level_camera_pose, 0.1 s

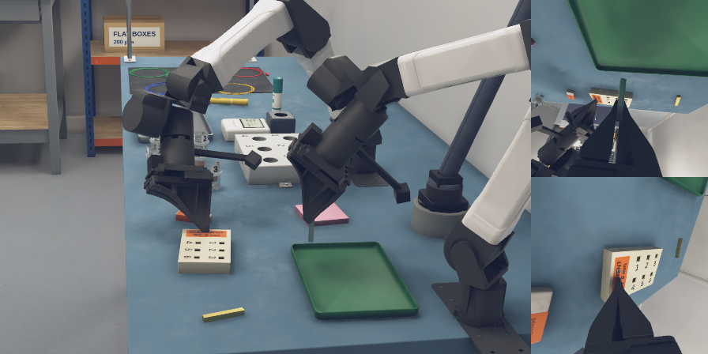R -79 546 1200, 9 78 -62, 35 -61 -71, 0. L 88 490 1126, -60 80 6, -9 0 -100, 7. Camera 578, 1 36 93, 100 -4 0
R480637550509578438535439429000 L522622531440580506491500400007

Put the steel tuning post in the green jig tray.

L529626530440580508488501401000
